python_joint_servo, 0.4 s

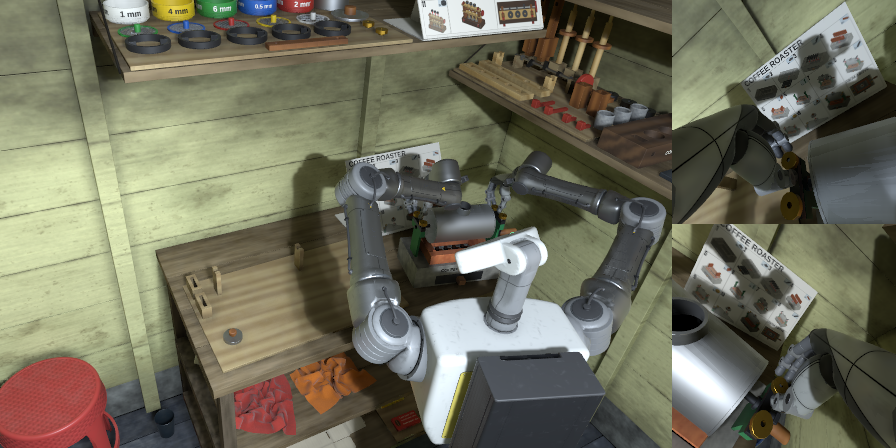R joints 92 68 -87 92 83 -52 36, 771 -311 231, -1 -1 -100, 97 24 -1, 27, tips 15 28 134, 26 71 136, 6 71 135, -11 46 60. L joints 110 28 -99 86 78 -78 108, 738 -28 230, 0 -1 -100, -90 -43 0, 26, tips 15 -28 134, 25 -71 136, 6 -71 135, -11 -46 60. Torso joints 648. Base. Camera -678 480 1202, 81 -14 -58, -12 -99 7
right.servo_j([1.602, 1.195, -1.518, 1.613, 1.453, -0.901, 0.621])
right.gripper.move(0.027)
right.move_thumb(0.015, 0.028, 0.134)
right.move_index(0.026, 0.071, 0.136)
right.move_middle(0.006, 0.071, 0.135)
right.move_ring(-0.011, 0.046, 0.060)
left.servo_j([1.928, 0.491, -1.731, 1.507, 1.359, -1.359, 1.893])
left.gripper.move(0.026)
left.move_thumb(0.015, -0.028, 0.134)
left.move_index(0.025, -0.071, 0.136)
left.move_middle(0.006, -0.071, 0.135)
left.move_ring(-0.011, -0.046, 0.060)
torso.move(0.648)
base.move(0.000, 0.000, 0.000)

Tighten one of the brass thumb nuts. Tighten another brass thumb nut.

right.servo_j([1.493, 1.119, -1.259, 1.329, 1.941, -1.047, -0.376])
right.gripper.move(0.029)
right.move_index(0.026, 0.073, 0.136)
right.move_middle(0.006, 0.072, 0.135)
right.move_ring(-0.011, 0.043, 0.068)
left.servo_j([1.948, 0.276, -1.746, 1.161, 1.592, -1.679, 2.238])
left.gripper.move(0.029)
left.move_index(0.025, -0.073, 0.136)
left.move_middle(0.006, -0.072, 0.135)
left.move_ring(-0.011, -0.045, 0.066)
